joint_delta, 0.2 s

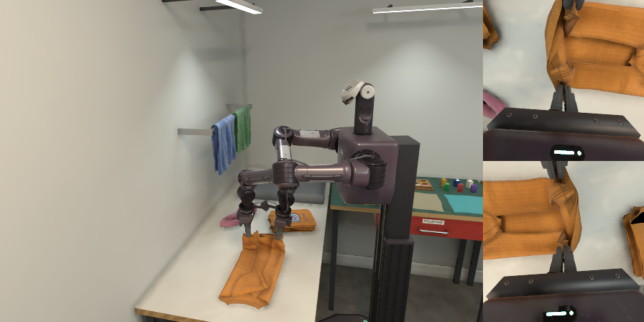R joints 97 -2 -116 98 -72 -4 19, 399 14 898, 15 -13 -98, -18 -98 10, 3. L joints 92 6 -114 69 -63 13 -34, 536 -11 898, -1 -10 -100, 17 98 -10, 4. Torso joints 776. Base. Camera 415 1419 1713, 9 -95 -31, -100 -9 -4

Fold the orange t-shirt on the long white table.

R499496500496499502500498 L499504500501502500499498 B508539501
